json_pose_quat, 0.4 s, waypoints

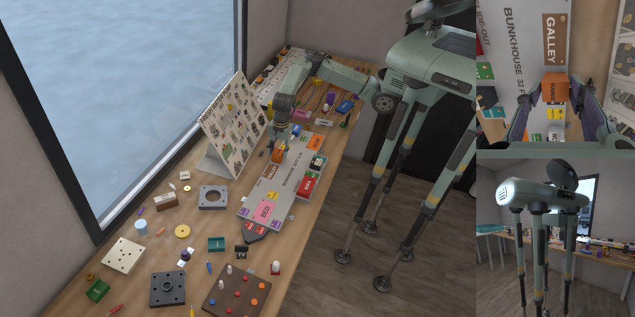R 407 487 865, 0 0 -100, 94 33 0, 49. Base. Camera -239 1324 1814, 53 -50 -69, -69 -72 0
{"arm": {"position": [0.407, 0.487, 0.865], "rotation": [0.002, -0.578, -0.816, 0.001], "gripper": 0.049}, "base": [0.000, 0.000, 0.000]}

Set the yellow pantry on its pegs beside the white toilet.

{"arm": {"position": [0.416, 0.478, 0.911]}}
